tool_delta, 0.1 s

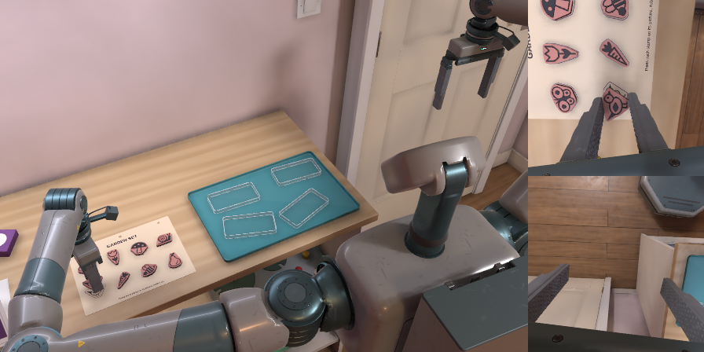R 498 756 1103, 0 100 0, -93 0 -36, 128. L -410 1027 739, 0 100 0, 59 0 -81, 34. Base. Camera 1073, 0 68 73, 100 0 0

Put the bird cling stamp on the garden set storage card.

R500500500 L500500504500500500490 B500500500
